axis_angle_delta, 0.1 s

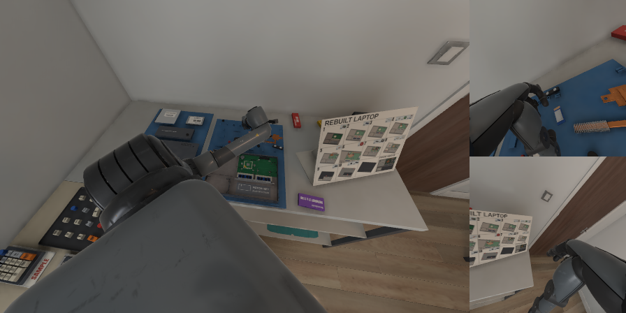R 582 -242 430, 0 0 -100, 100 0 0, 96, tips 17 -13 122, 29 106 123, 6 107 125, -18 107 121. L 561 435 54, 0 1 -100, -53 -85 -1, 29, tips 17 -15 108, 27 -78 109, 6 -44 75, -13 -40 66. Base. Head 48 55. Camera 99 53 662, 39 43 -82, 74 -68 0

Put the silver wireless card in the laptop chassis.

right position: 0.0 0.0 0.0
left position: 1.8 1.6 -1.7; rotation: 0.33 -0.30 0.90 1.2; gripper: 2.9; thumb: 0.0 0.0 0.0; index: 0.1 0.0 0.0; middle: 0.0 0.0 0.0; ring: 0.0 0.0 0.0
base: 0.0 0.0 0.0
head: -0.1 0.0
